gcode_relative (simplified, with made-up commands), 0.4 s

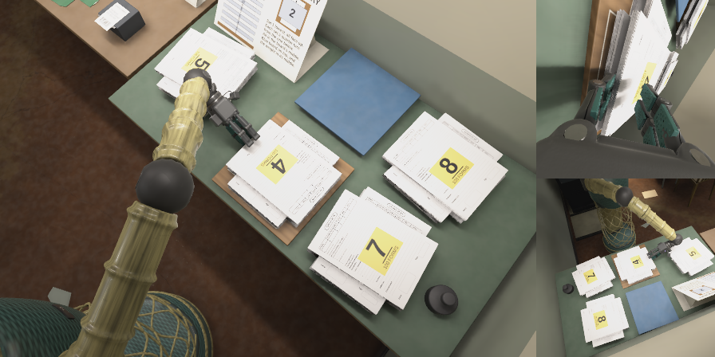R 880 -82 75, -14 -83 -55, -9 -54 84, 44. Base. Camera 493 -494 1160, 26 24 -93, 54 -84 -7

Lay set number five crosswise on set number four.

G91 G1 X6.2 Y40.6 Z28.0 A0.0 B0.1 C-0.1 S60.3
